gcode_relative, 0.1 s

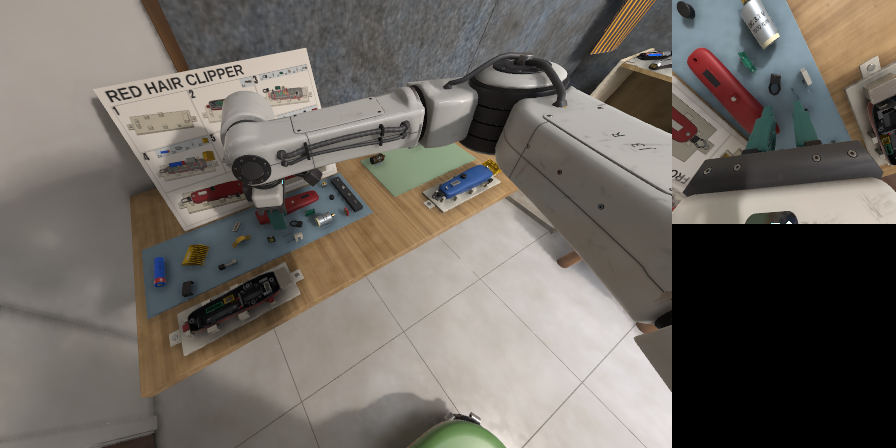R 840 128 894, 0 0 -100, -94 35 0, 27. Base. Head -28 54. Camera 506 161 1305, 51 -27 -81, -47 -88 0

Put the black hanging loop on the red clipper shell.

G91 G1 X-0.6 Y-4.5 Z0.3 A-0.2 B0.1 C-2.5 S27.0
